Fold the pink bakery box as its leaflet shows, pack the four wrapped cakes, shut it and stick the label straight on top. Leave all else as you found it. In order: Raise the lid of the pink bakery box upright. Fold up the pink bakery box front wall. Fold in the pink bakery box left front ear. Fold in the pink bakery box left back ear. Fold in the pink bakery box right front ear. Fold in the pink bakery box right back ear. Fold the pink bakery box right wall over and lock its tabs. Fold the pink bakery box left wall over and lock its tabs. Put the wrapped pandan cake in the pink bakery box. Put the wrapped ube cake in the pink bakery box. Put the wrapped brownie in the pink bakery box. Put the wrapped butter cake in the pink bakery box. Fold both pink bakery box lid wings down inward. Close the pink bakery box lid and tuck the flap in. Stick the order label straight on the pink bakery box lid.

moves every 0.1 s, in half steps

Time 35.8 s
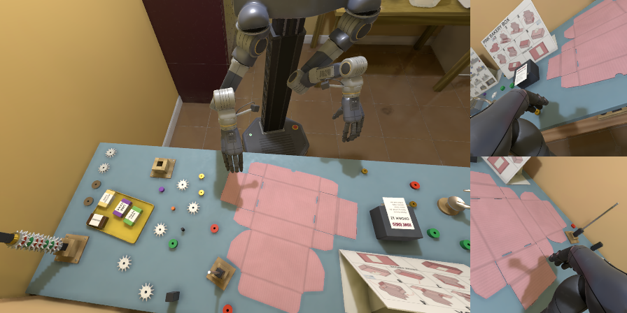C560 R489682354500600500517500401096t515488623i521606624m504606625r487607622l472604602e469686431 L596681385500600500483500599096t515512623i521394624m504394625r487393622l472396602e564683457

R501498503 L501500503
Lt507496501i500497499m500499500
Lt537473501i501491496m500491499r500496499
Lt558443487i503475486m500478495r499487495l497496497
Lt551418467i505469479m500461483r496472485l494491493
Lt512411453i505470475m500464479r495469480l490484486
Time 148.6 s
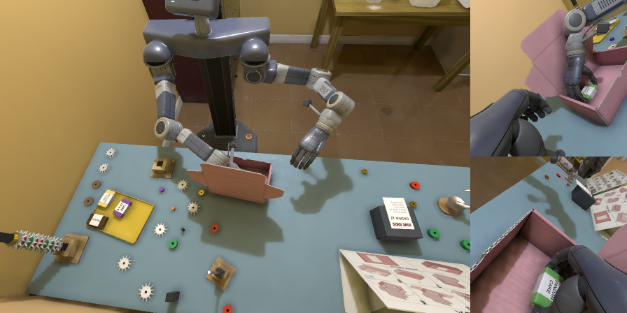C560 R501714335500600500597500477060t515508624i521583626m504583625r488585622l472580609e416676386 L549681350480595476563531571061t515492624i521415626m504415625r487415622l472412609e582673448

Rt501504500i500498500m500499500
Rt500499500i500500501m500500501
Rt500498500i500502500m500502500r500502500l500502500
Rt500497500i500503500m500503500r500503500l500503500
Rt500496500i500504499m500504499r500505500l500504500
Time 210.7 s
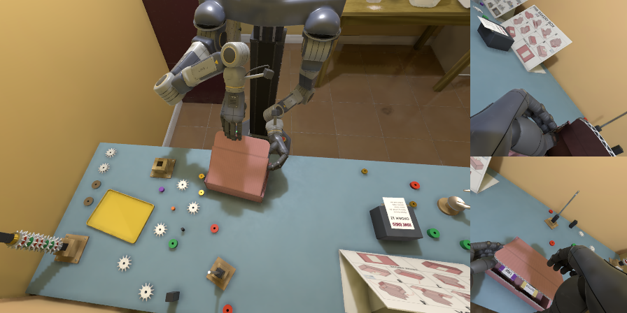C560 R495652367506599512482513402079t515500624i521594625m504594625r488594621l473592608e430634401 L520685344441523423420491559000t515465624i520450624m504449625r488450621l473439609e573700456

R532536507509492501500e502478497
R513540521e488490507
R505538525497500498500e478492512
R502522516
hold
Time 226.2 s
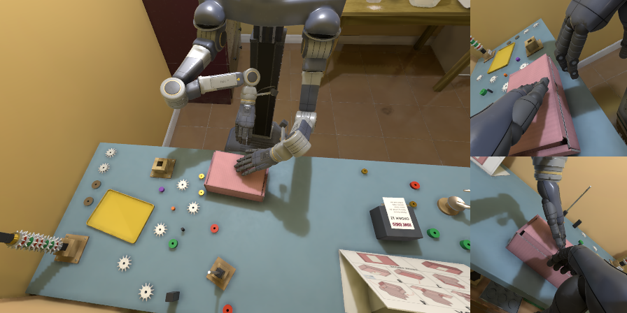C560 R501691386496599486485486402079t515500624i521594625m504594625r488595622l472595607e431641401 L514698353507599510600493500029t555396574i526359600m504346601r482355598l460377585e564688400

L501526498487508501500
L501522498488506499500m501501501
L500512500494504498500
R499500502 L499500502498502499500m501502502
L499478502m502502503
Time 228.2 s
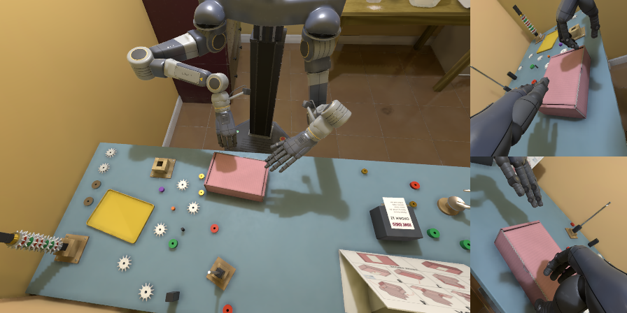C560 R481682372501600495524495403036t515520625i521572626m504571625r488572622l473573609e401625428 L541682352493600496588509547028t555396574i526359600m504346602r482355598l460377585e580692409

R455488446504462501500t500503500e479478539 L553496475492452512500
R459494443503462502500i500497499e489488519 L544498470491452511500
R461498440502460501500t501508499i500495499m500497500e498506503 L535502466489450509500
R465498433502460501500t500501500i501500500m500500501e504522486 L527506460487450508500
R470498429502462501500i500501500m500501500 L518506459488454507500e482512531
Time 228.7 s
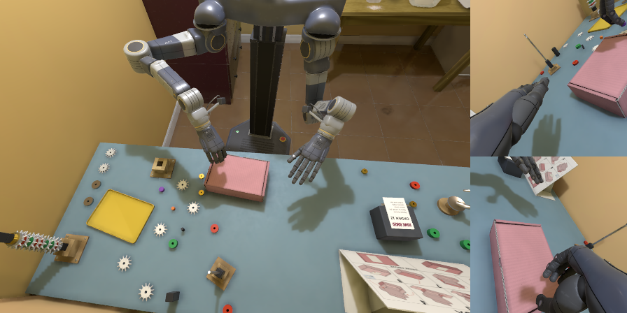C560 R470680355501600499557499418027t515526624i521567625m504569625r488571622l473573609e399624432 L552682342487597481555523581028t555396574i526359600m504346602r482355598l460377585e578696420

R473502429501462503500 L510506471491468503500
R479500431501462503500t500499500i500501500 L504504483494484501500
R490498457499476502500e526512462 L502498494497494501500
R498500489e510498485
Re501500498 L499498504
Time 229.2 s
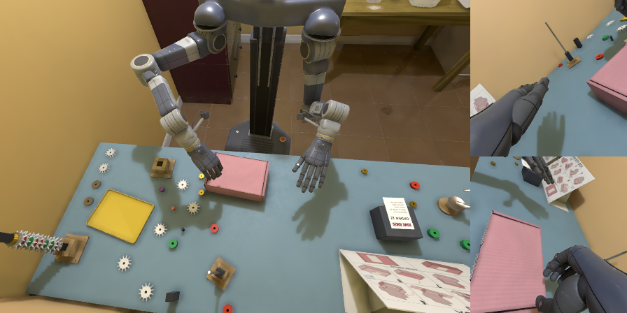C560 R465681341500600500576500435031t515524624i521570625m504570625r488570622l473573609e404630423 L553683337489596475540527587028t555396574i526359600m504346602r482355598l460377585e576698422

hold
R499500502500500500500
hold
Lt503502501i500499499m500501501
Lt519519512i499507507m500507507r500502502
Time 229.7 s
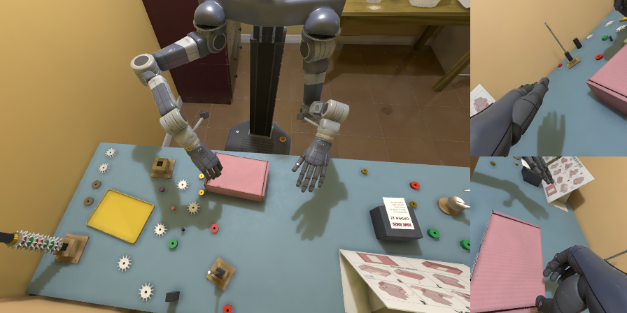C560 R465681341500600500576500435031t515524624i521570625m504570625r488570622l473573609e404630423 L553683337489596475540527587029t556397574i526359600m504346602r482355598l460377585e576698422

Lt522547530i497520517m500519515r502511510l502503504
R501498503 Lt501576545i495531522m500533520r504524519l505507509
Lt457591541i496524515m500533516r504531520l509514513
Lt445573523i498518509m500528509r503521512l509515513
Lt456543505r502516506
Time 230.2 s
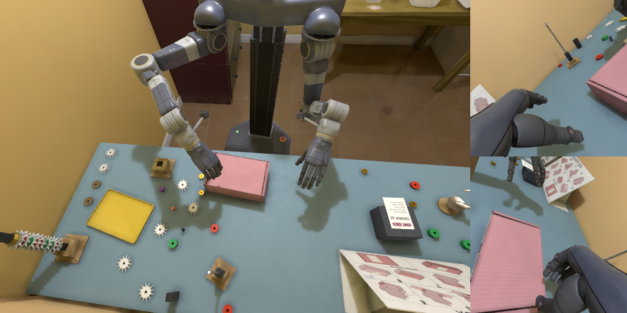C560 R465681341500600500576500435031t515524624i521570625m504570625r488570622l473573609e404630423 L553683337489596475540527587088t540493626i521392623m504386624r487385619l469389598e576698422

Lt480520497i500502501l503506504
Lt489508498
L519500503497498501500t493492500i500508501m499510500r500510501l501507504
L554500502492494504500t495488501i500512501m499513500r500513501l501508505
L578502502489490505500t498486501i500513501r500513500
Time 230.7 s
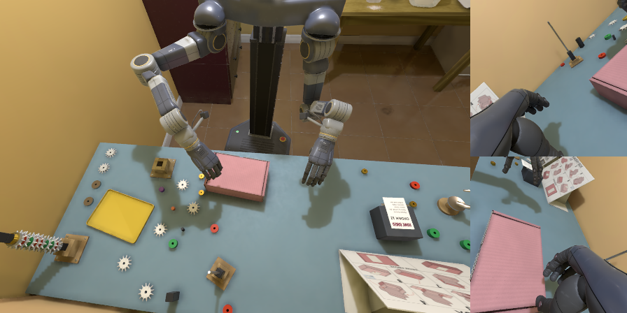C560 R465681341500600500576500435031t515524624i521570625m504570625r488570622l473573609e404630423 L558683337488595472538530587088t515505624i521402626m504401625r488400622l471400605e576699424

L584504503489488505500i500511500m500512500r500512500l501505502
L584502503488488504500t500496500i500512500m500512500r500511500l501508503
L583502502488488504500i500511500m500512500r500512500l501507503
L583504502488488504500t500499498i500511500m500512500r500512500l500514502
L583504502489488502500t500492499i500511500m500512500r500512500l500514501
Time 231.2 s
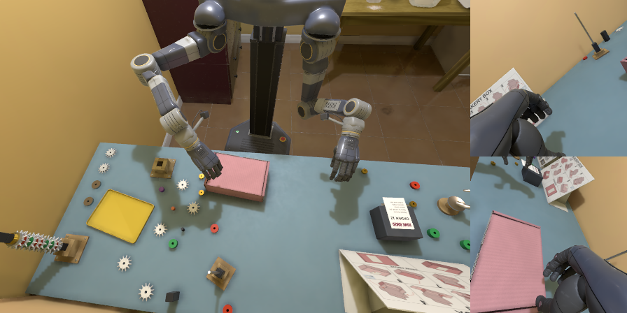C560 R465681341500600500576500435031t515524624i521570625m504570625r488570622l473573609e404630423 L582684337488591460527541587062t515496625i521420626m504418625r488419622l473412609e576700431

L583502502489488502500t500490500i500505500m500505500r500505500l500511500
L582502504488490504500t500489500i500504500m500505500r500504500l500503499
L582504504488490504500t500489500i500502500l500503500
L583504502489488502500t501493499i500507499m500504499
L583502502489488502500t500498500i500501500m500501500
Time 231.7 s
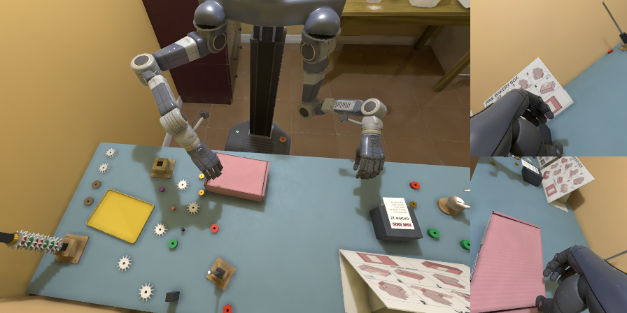C560 R465681341500600500576500435031t515524624i521570625m504570625r488570622l473573609e404630423 L605685337490586449516552584038t515481624i521428625m504427625r488426622l472424609e578700431

L580502503487488501500t500495499i500502499m500502499
L580504503487488501500t500499500i500497500m500499500
L582504504487488501500
L582502504488488499500
L581502501488488499500
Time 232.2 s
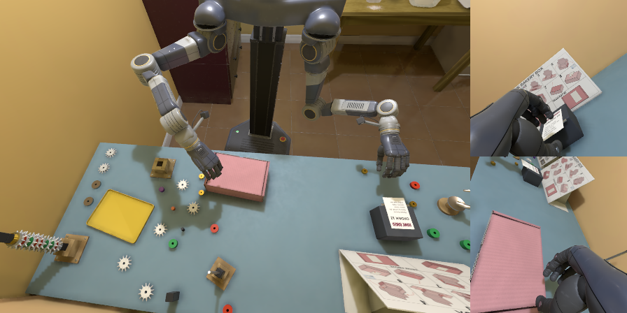C560 R465681341500600500576500435031t515524624i521570625m504570625r488570622l473573609e404630423 L628686337495579439507561579036t515479624i521427625m504427625r488426622l472425609e582699428

L561502502492492502500
L528500502
L505498503498498499500
L498498503
hold
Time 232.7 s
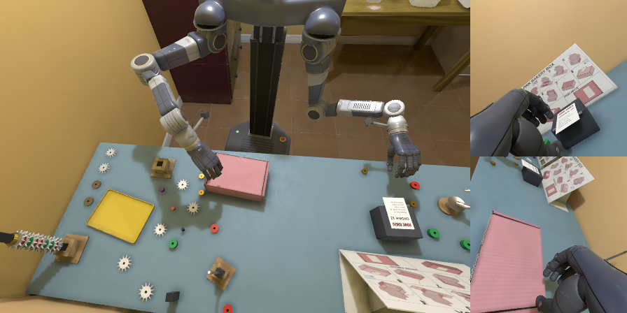C560 R465681341500600500576500435031t515524624i521570625m504570625r488570622l473573609e404630423 L636686337497576435503565576036t515479624i521427625m504427625r488426622l472425609e584698427

L497512486494500501500
L495536458483500501500
L495546443478500500500
L496540445483498501500
L496528452488498499500
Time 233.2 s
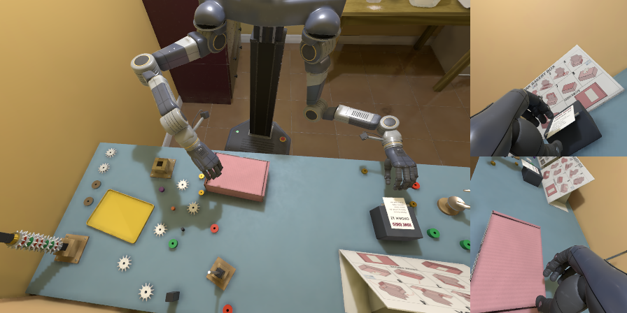C560 R465681341500600500576500435031t515524624i521570625m504570625r488570622l473573609e404630423 L635694325497567426503574567036t515479624i521427625m504427625r488426622l472425609e582698426

L497522457493500500500
L498518463494500501500
L498512467
L497506479
L500500493
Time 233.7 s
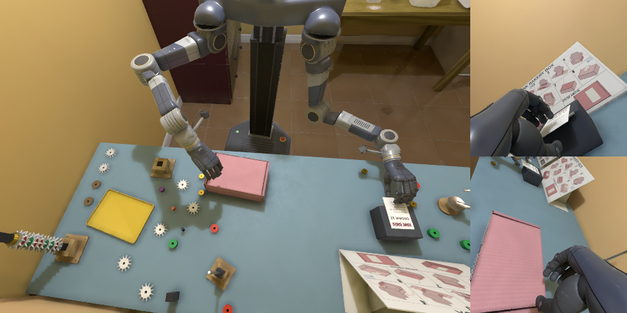C560 R465681341500600500576500435031t515524624i521570625m504570625r488570622l473573609e404630423 L635699315497564424502576564036t515479624i521427625m504427625r488426622l472425609e584697422

hold
hold
Lt500496500i500504500m500504500r500505500l500504500
L499498502
Li500504500m500504500r500505500l500504500
